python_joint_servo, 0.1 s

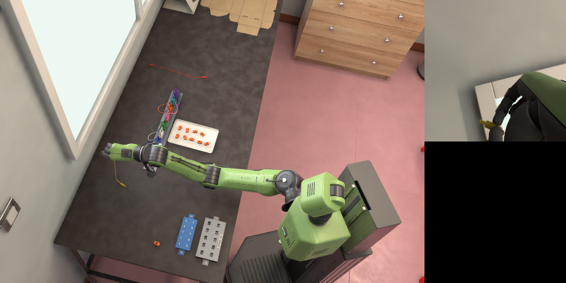R joints 54 30 81 -60 -25, 718 -481 243, 43 -68 -59, 87 14 47, 0, tips 18 38 106, 19 56 108, 7 45 62, -11 43 56. Torso joints 497. Base. Camera 633 409 1669, -19 -50 -84, -97 25 7
arm.servo_j([0.949, 0.515, 1.415, -1.053, -0.436])
arm.gripper.move(0.000)
arm.move_thumb(0.018, 0.038, 0.106)
arm.move_index(0.019, 0.056, 0.108)
arm.move_middle(0.007, 0.045, 0.062)
arm.move_ring(-0.011, 0.043, 0.056)
torso.move(0.497)
base.move(0.000, 0.000, 0.000)

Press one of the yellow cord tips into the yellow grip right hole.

arm.servo_j([0.790, 0.635, 1.571, -1.069, -0.273])
arm.move_thumb(0.019, 0.047, 0.101)
arm.move_index(0.020, 0.047, 0.102)
arm.move_ring(-0.011, 0.043, 0.055)
